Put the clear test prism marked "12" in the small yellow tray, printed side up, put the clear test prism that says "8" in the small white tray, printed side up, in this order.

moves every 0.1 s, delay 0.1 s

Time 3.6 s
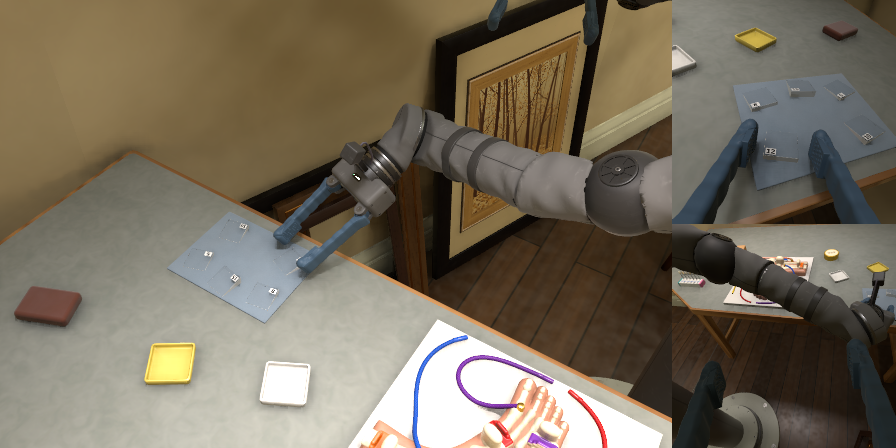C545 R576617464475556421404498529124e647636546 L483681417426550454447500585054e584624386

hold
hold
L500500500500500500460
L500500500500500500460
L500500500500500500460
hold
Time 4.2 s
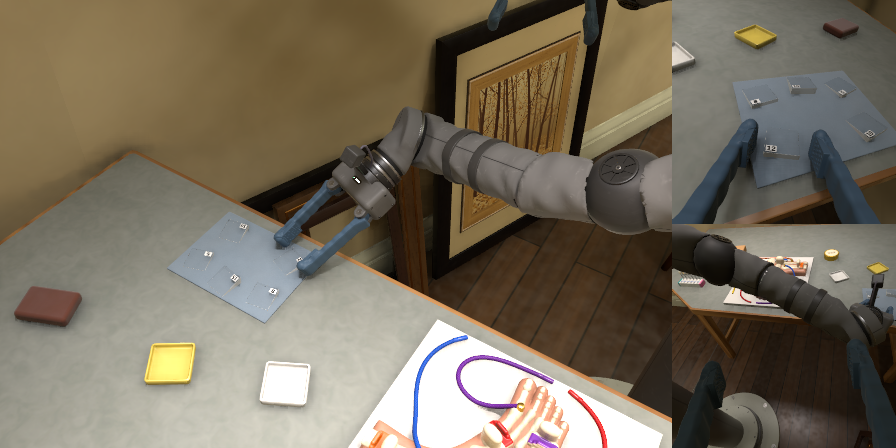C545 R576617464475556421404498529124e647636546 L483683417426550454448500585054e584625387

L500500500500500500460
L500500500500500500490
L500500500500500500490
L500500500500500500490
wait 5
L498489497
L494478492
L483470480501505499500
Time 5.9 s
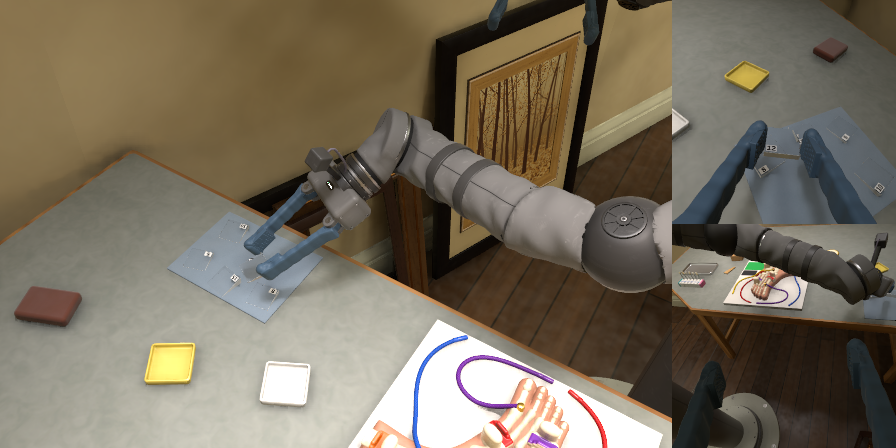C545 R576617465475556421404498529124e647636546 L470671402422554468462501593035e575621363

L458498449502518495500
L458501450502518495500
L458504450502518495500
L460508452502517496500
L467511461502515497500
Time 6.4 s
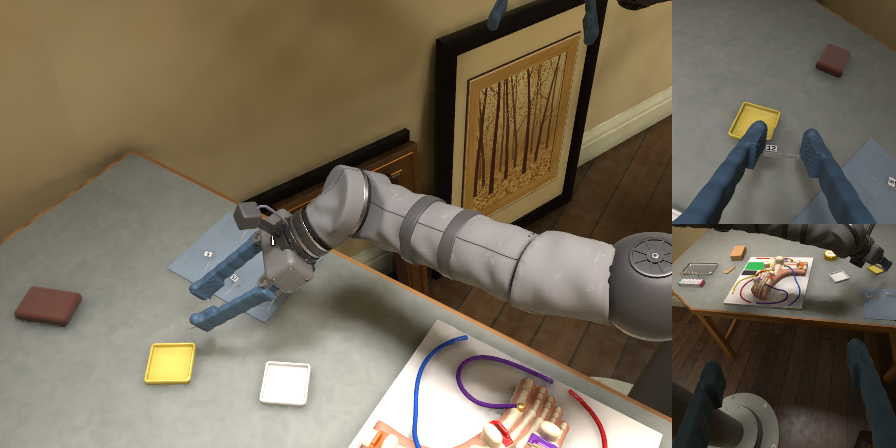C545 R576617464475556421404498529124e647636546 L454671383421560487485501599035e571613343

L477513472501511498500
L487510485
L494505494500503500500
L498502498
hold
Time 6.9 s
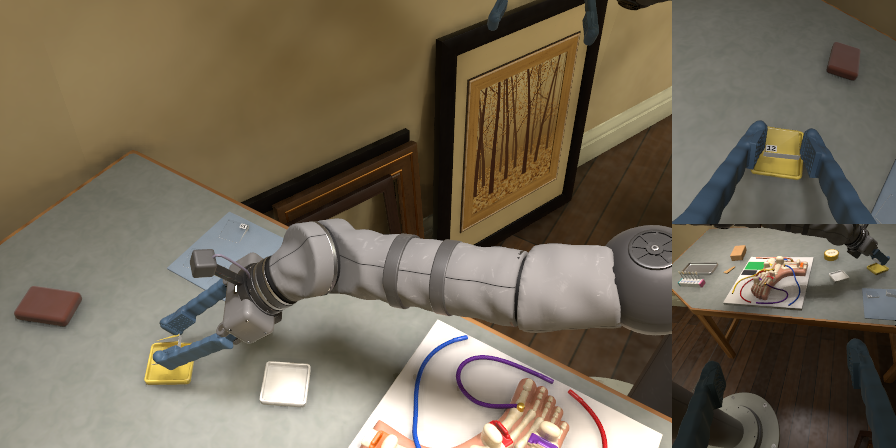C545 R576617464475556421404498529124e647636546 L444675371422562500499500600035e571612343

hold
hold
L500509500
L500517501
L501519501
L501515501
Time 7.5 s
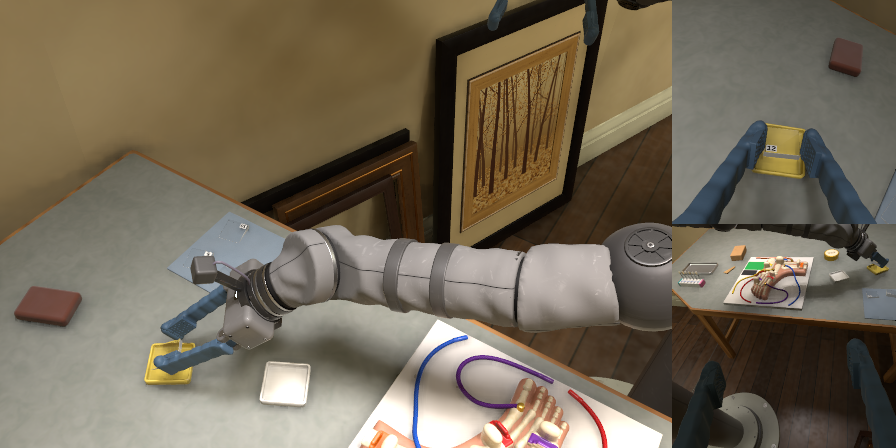C545 R576617464475556421404498529124e647636546 L444677371422562500500500600035e571613345

L500509499
L500504500
hold
hold
hold
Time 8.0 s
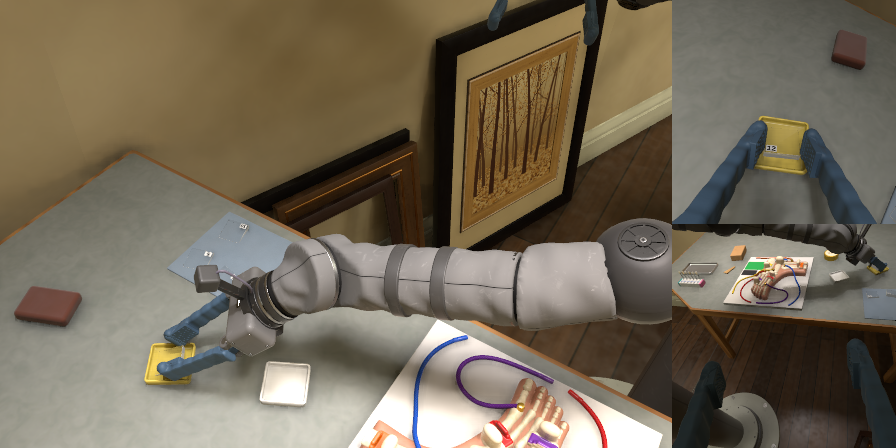C545 R576617464475556421404498529124e647636546 L444681371422562500500500600035e571615348

hold
L500500500500500500514
hold
hold
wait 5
R491504494501501500460 L501489499
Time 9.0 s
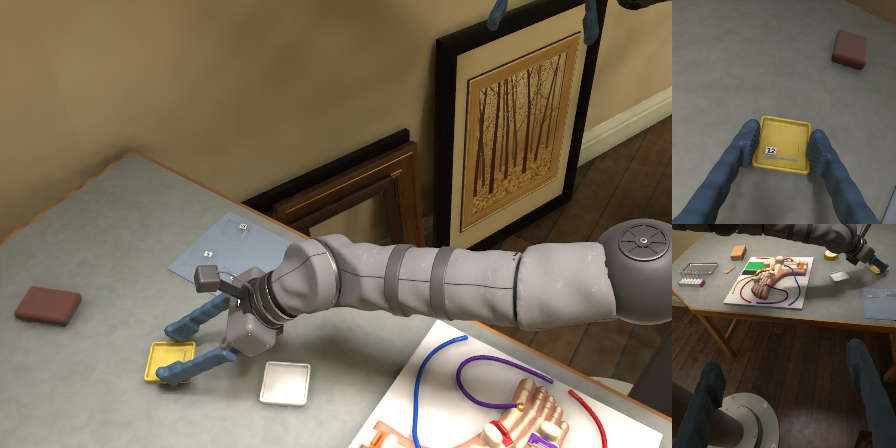C545 R576617464475556421404498529124e647636546 L444681371422562500500500600049e571615348

R481508486502502499460 L503478498
R467514477502504498460 L508462493
R458518471503505498500e459501489 L516455489
R452521468502506499500e455506482 L523452483500499500500
R450522466502506499460e455510476 L529453480500498500500
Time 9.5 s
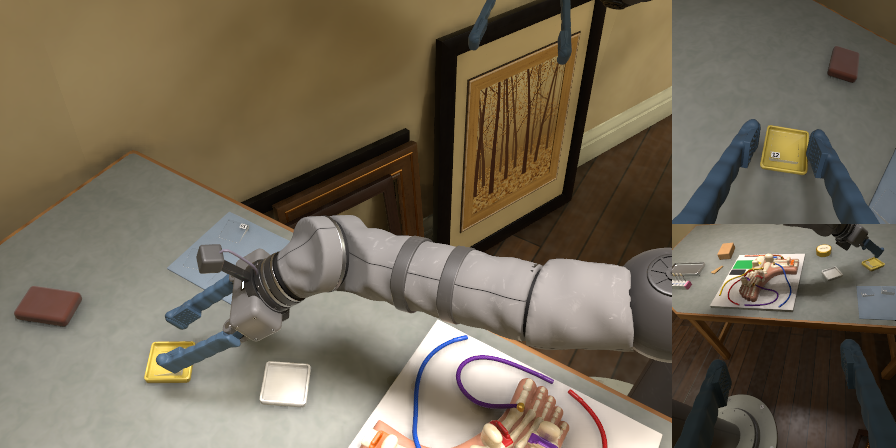C545 R565622457473559424405500533100e638635545 L448669369422562499500500600050e571611336

R450523466501506500464e458512473 L534457477500497500500e514481443
R450523466501505500500e461513470 L537460475501496500500
R450524466500505501500e465514467 L540464472501496499500
R450525467500505501500e468515465 L541468471500496499500
R450527467499505501500 L542469471500496499500
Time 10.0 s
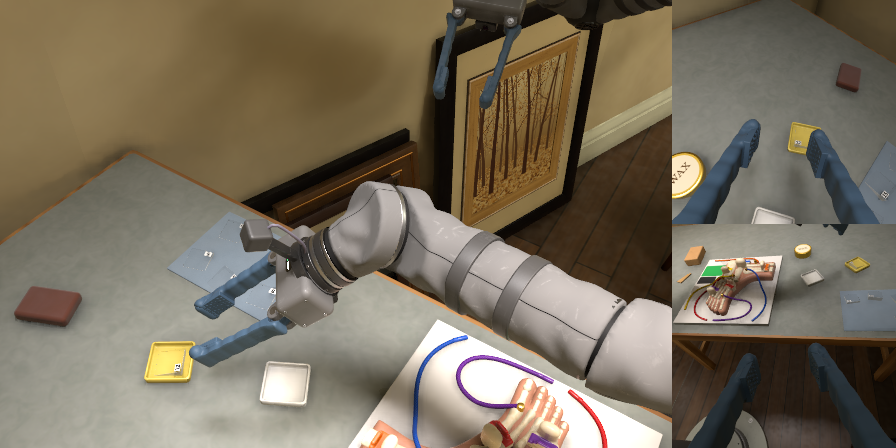C545 R543632443469560426408500539050e620639534 L463651359421562496494500600050e578604311

R450527468498505501500 L543471471500496499500
R450528468498504501500 L544473470500496499500
R450528469497504502500 L545475469500496499500
R451529469497504502500 L545477468500496499500
R451529470497504502500e481513458 L545477468500496499500
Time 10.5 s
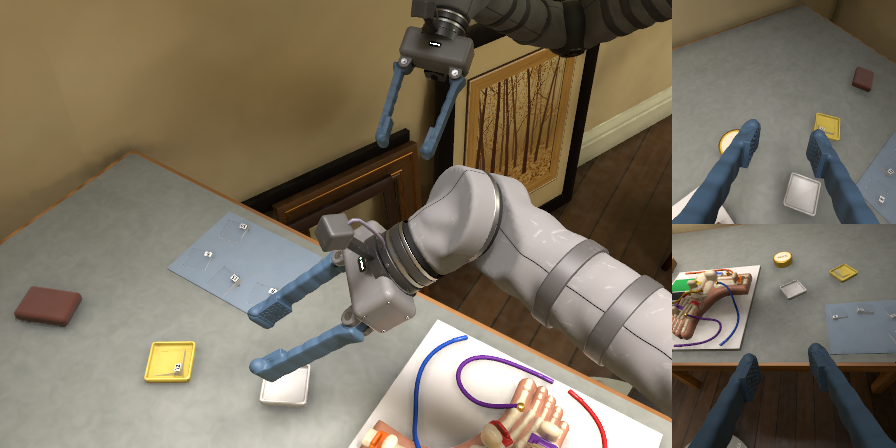C545 R522644429465558426410501544050e608645519 L481639346422562491489500599050e588598293

R451530470497503502500e481511456 L545478468500496499500
R450530470497503502500 L544480469500496499500
R450530471497503502500 L538484474
R451531471497503502500 L529489481500498499500
R450531472497503503500 L517493489
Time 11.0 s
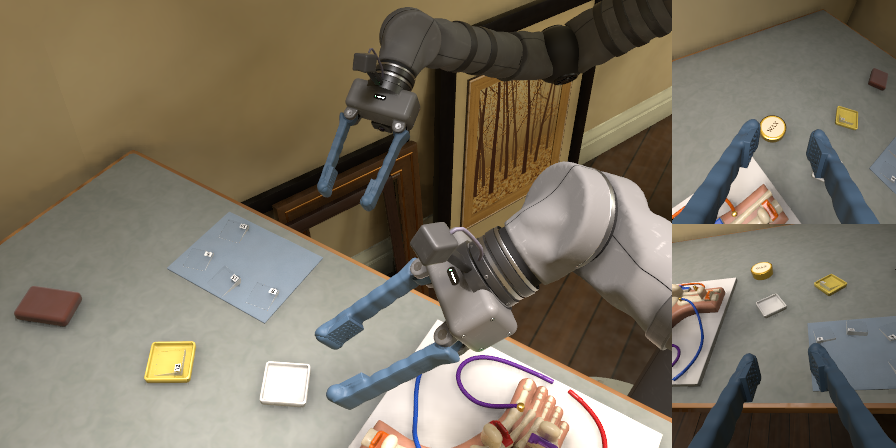C545 R501656417461554425411501546050e599648501 L499630333422562487484500599050e602593278

R450531472497502503500
R450531473
R451530474
R459525478500502501500
R469519483
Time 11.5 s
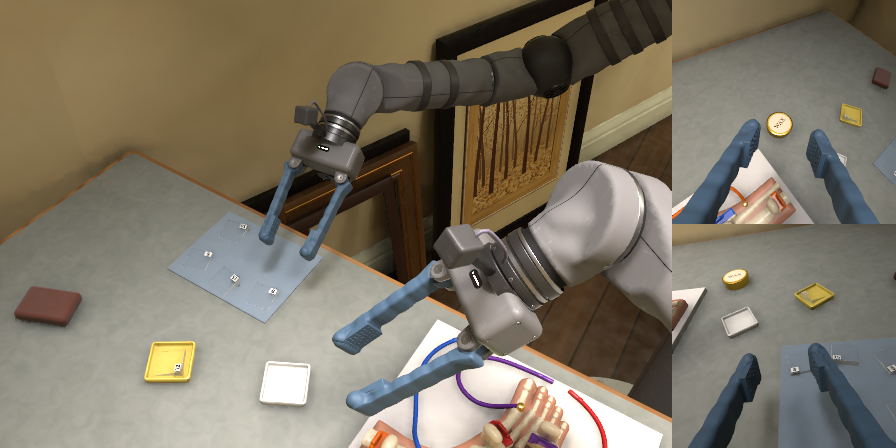C545 R480669406459550423412501547050e588642482 L502629331423562487483500599050e606592276

R483511490
hold
R497502499
hold
hold
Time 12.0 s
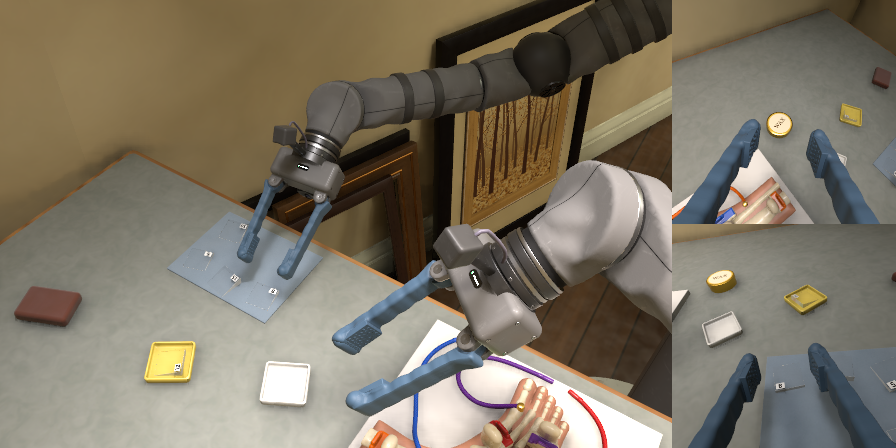C545 R474673402458550424413500548050e582635473 L502629331423562487483500599050e606592276

hold
R499509497500499499495
R498518494
R498523493500498500500
R499523495
R499519498500499500500
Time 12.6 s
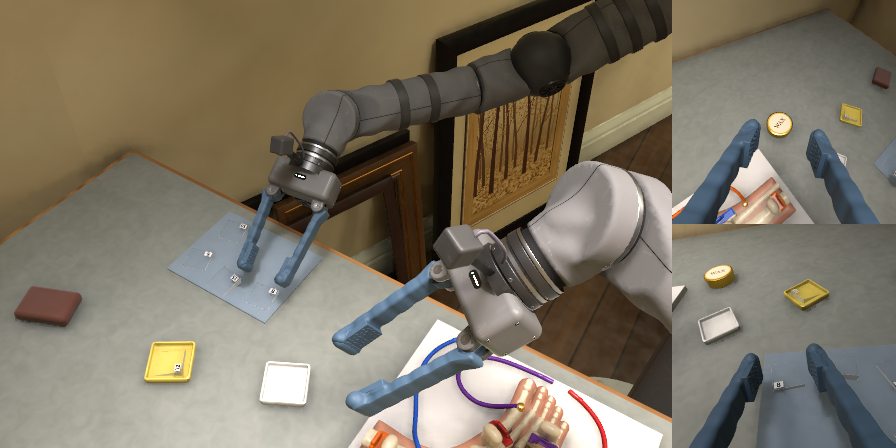C545 R473676401459550424412500548046e581633470 L502629331423562487483500599050e606592276

R499515499
hold
R500505500
hold
hold
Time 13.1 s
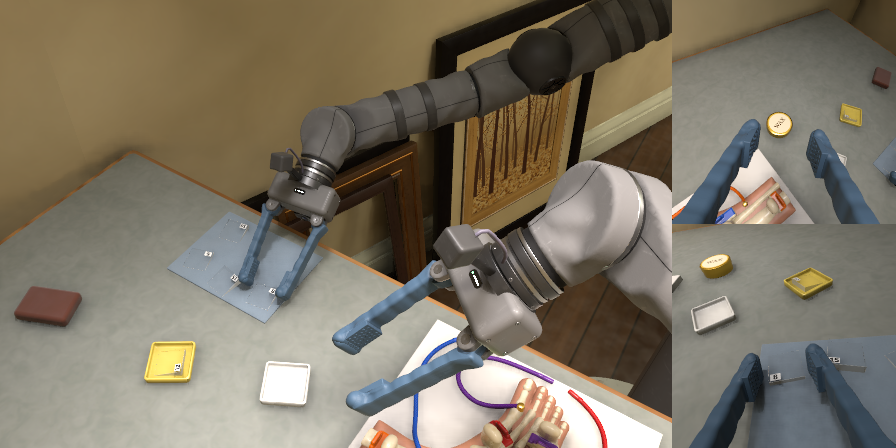C545 R473683400460550423412500547045e579630466 L502629331423562487483500599050e606592276

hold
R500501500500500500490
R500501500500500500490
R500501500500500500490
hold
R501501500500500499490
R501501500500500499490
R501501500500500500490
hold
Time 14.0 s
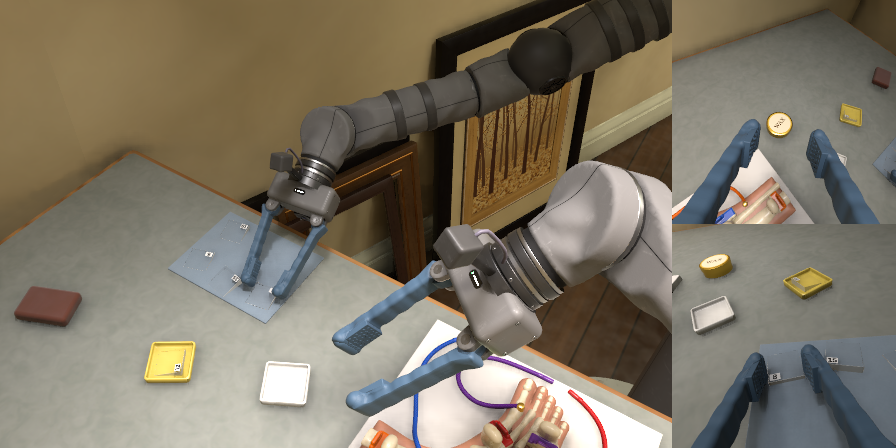C545 R473683400460550423412500547036e579630466 L502629331423562487483500599050e606592276

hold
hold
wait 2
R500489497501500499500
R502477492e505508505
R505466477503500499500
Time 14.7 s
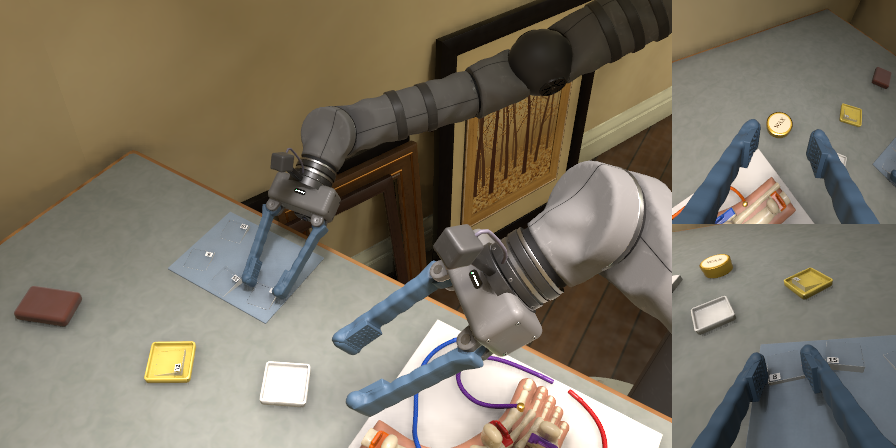C545 R473683400460550423412500547035e579630466 L502629331423562487483500599050e606592276

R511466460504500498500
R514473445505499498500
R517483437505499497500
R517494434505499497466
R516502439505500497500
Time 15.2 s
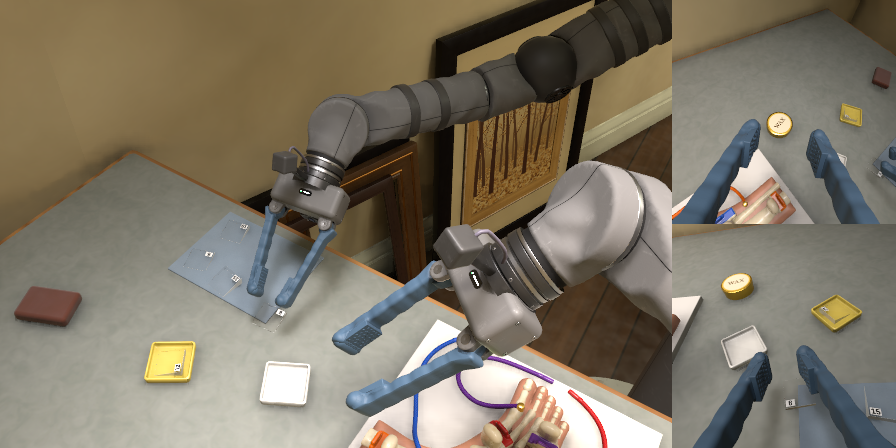C545 R477671383462555426411500546026e580631462 L502629331423562487483500599050e606592276

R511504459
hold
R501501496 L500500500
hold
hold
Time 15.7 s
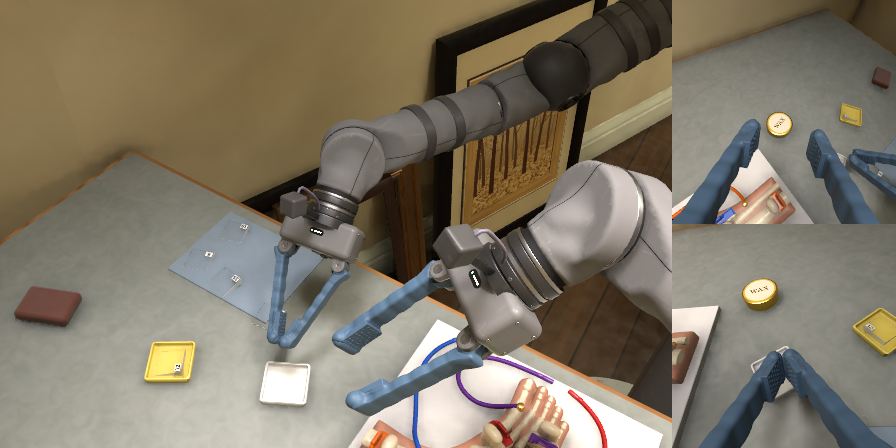C545 R481671368463560429411500546000e580627452 L502629331423562487483500599050e606592276

hold
R498500510499500501540
R496499521498500502540
R494498536497499504540
R492496545497499505540
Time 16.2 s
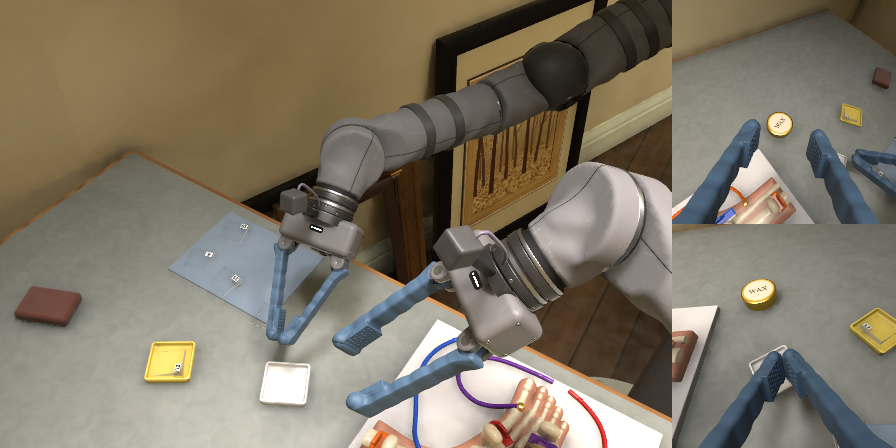C545 R481671370462559428411500546000e580629454 L502629331423562487483500599050e606592276

R491496551496498506540
R491500551496499506500
R493507540496499505500
R496513526497499504500
R498511513
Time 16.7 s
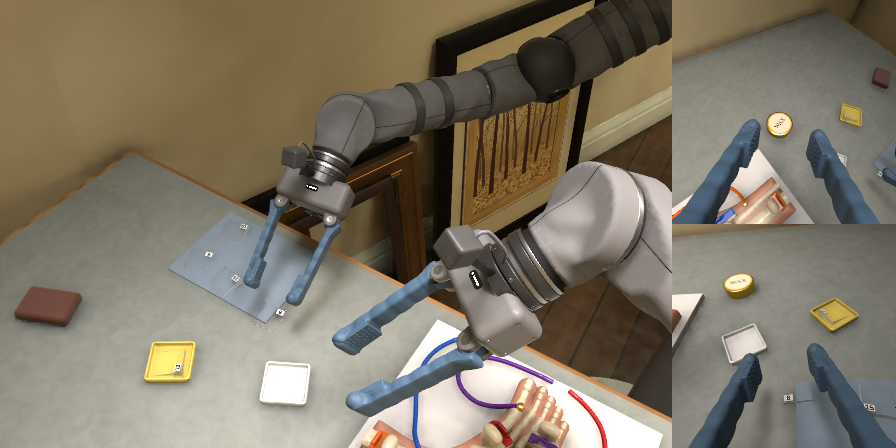C545 R478671390459552425411495545048e582635469 L502629331423562487483500599050e606592276

hold
R500502501
hold
hold
hold
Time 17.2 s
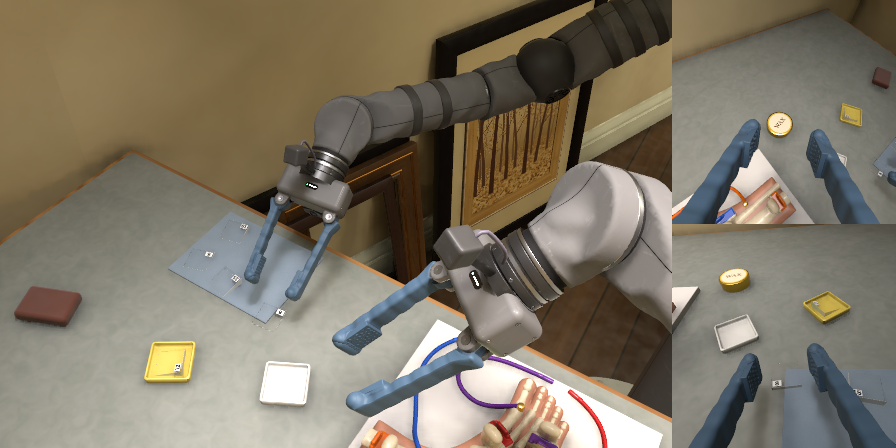C545 R477674393459550424411494545048e583636470 L502629331423562487483500599050e606592276

R499509497
R498517494
R498523493500501500500
R499522496
R499518498
R500514499
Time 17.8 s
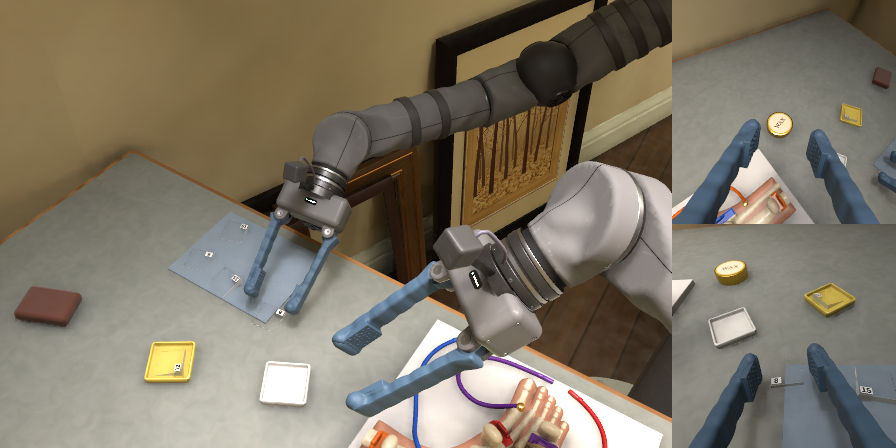C545 R477679391458550424411494545048e583636466 L502629331423562487483500599050e606592276

hold
R500504500
hold
hold
hold
R500502500500500500460
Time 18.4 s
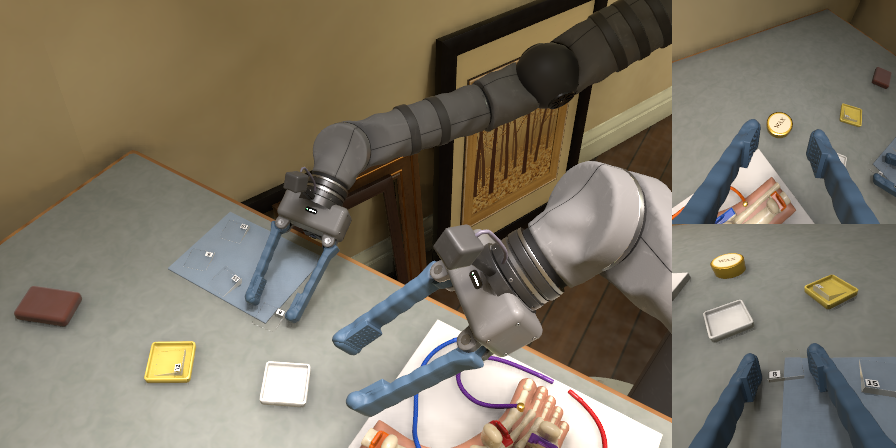C545 R477683391458550424411494545048e582635465 L502629331423562487483500599050e606592276

R500501500501500501460
R500501500501500501460
R500502500501500501460
R500501500500500500490
R500501500500500500490
R500501500500500500490
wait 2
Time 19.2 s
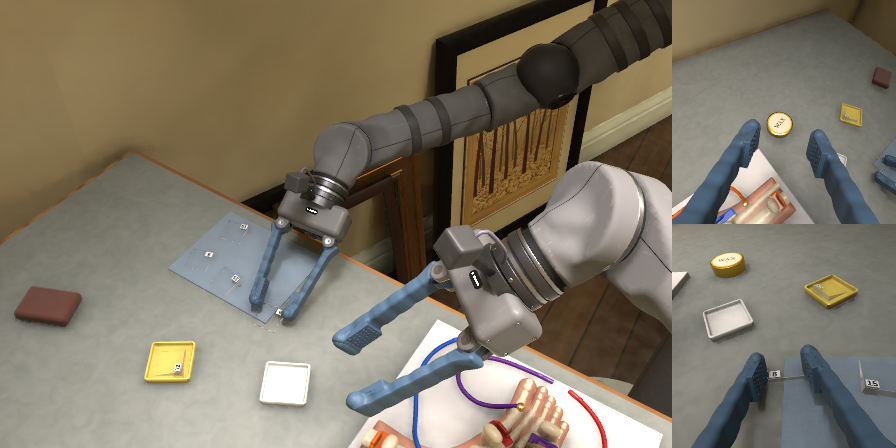C545 R477683391458550424411493545035e583635465 L502629331423562487483500599050e606592276

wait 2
R500492498
R501482495501500499500e501502502
R504473484502500497500
R507471472503500496500
R510476460504499495500
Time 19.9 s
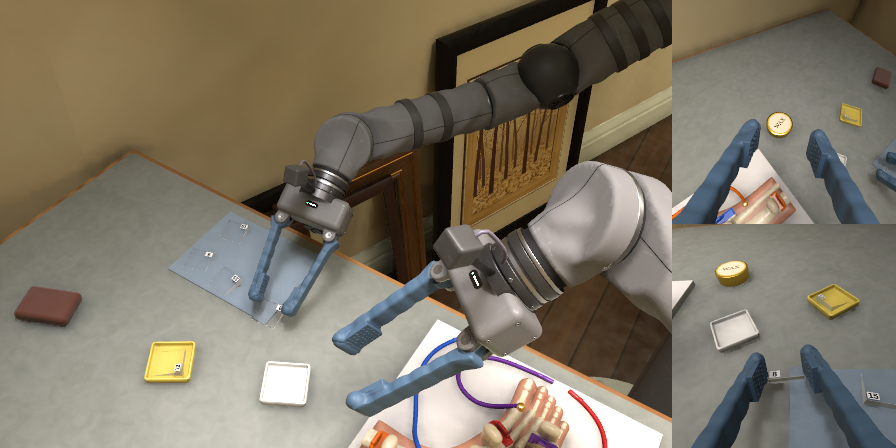C545 R477678388459552425411494545035e583636465 L502629331423562487483500599050e606592276

R511483454504499495500
R512491451504499495500
R512498452504499495500
R509505461504500496500
R506509473503500496500
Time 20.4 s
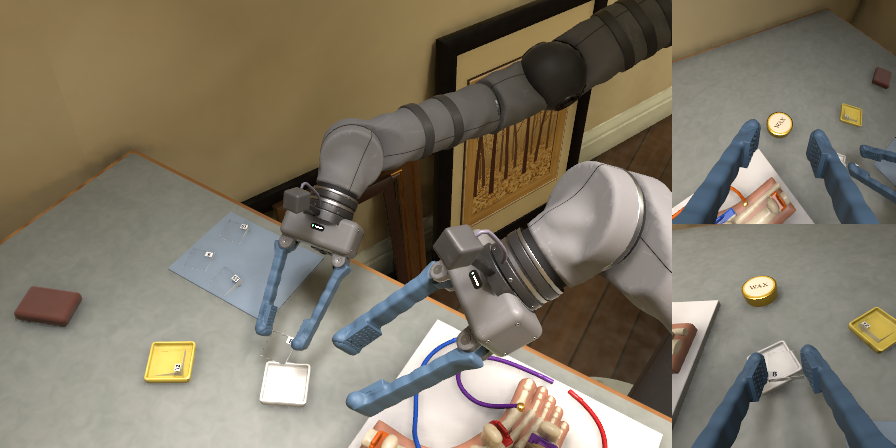C545 R482672368464559428410499544035e580629455 L502629331423562487483500599050e606592276

R503509486
R502505494
hold
hold
hold
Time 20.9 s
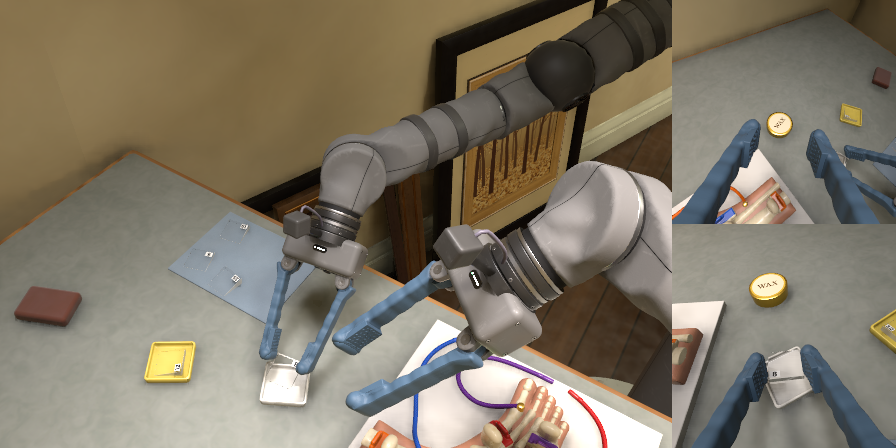C545 R483675363465561429410500544035e579625448 L502629331423562487483500599050e606592276

R499509500
R499516500
R499519500
R500514500
R500509501
R500504500
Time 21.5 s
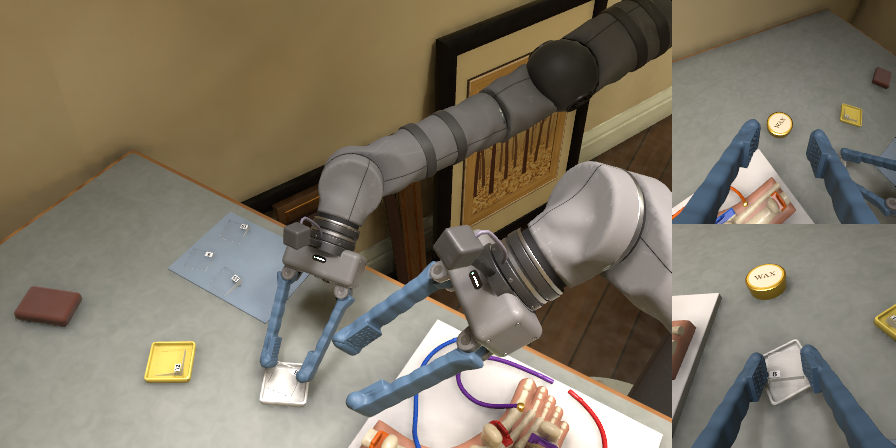C545 R483680363465561429410500544035e579623445 L502629331423562487483500599050e606592276

hold
hold
hold
R500500500500500500514
hold
hold
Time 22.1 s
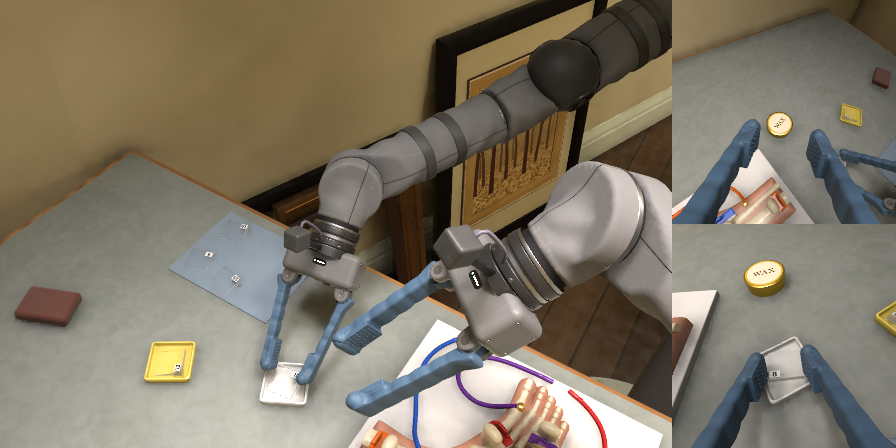C545 R483681363465561429410500544035e579622444 L502629331423562487483500599050e606592276

hold
hold
hold
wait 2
R501490501
R502479504
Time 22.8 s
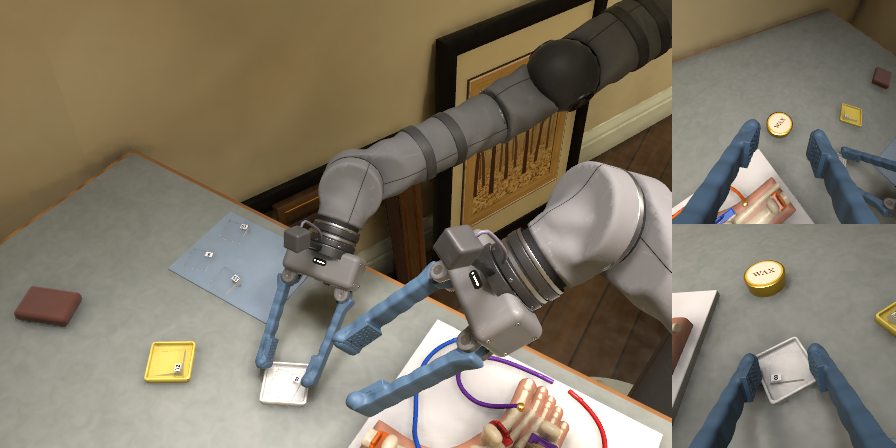C545 R483681363465561429410500544049e579622444 L502629331423562487483500599050e606592276

R507466512e505527534
R513459520
R520459529
R524463534
R527469539
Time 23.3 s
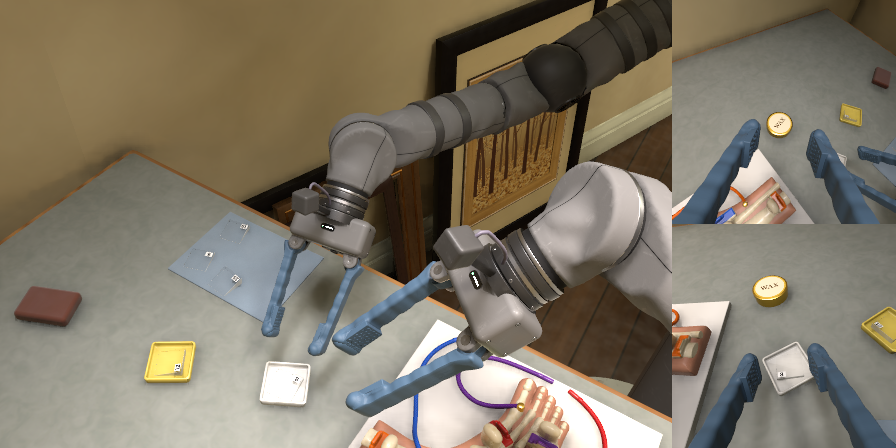C545 R486668369465561429410500544049e581632458 L502629331423562487483500599050e606592276

R527473540
R523480535
R518486527
R511492515
hold
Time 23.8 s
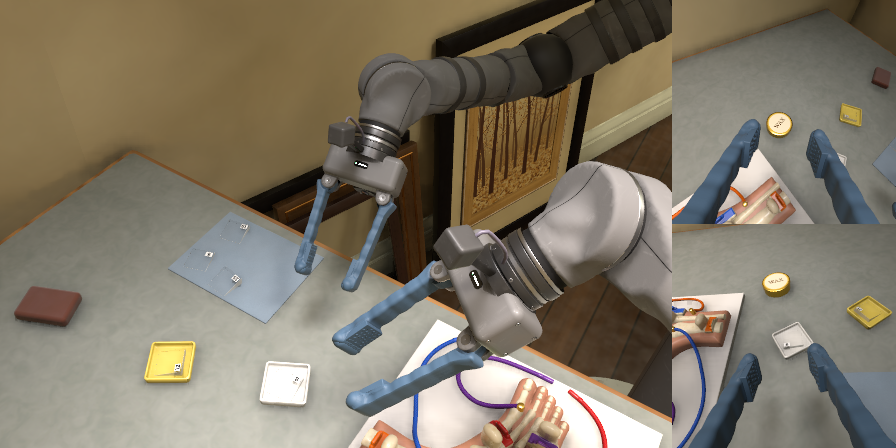C545 R497657384464561429411499545049e585639478 L502629331423562487483500599050e606592276

hold
hold
hold
R500500500
hold
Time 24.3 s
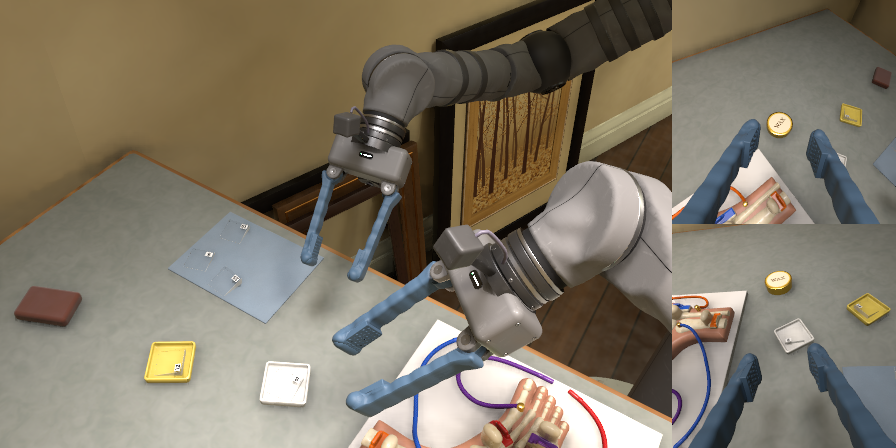C545 R498656386465561429410500544049e585639480 L502629331423562487483500599050e606592276

hold
hold
hold
hold
hold
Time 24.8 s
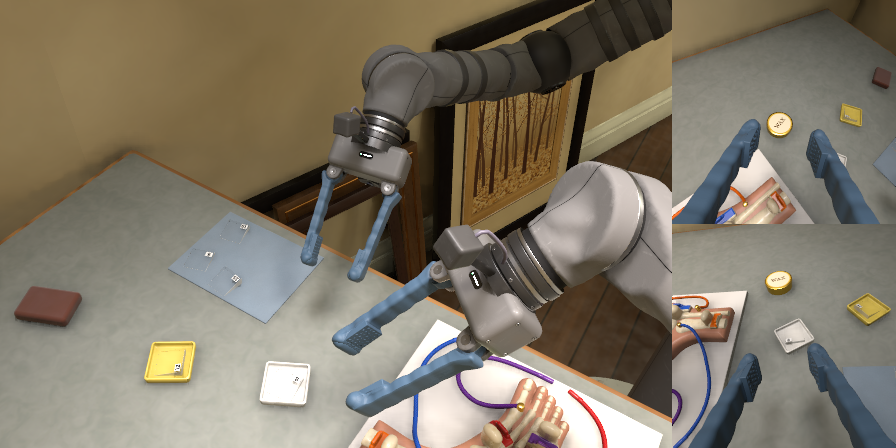C545 R498656386465561429410500544049e585639480 L502629331423562487483500599050e606592276

done
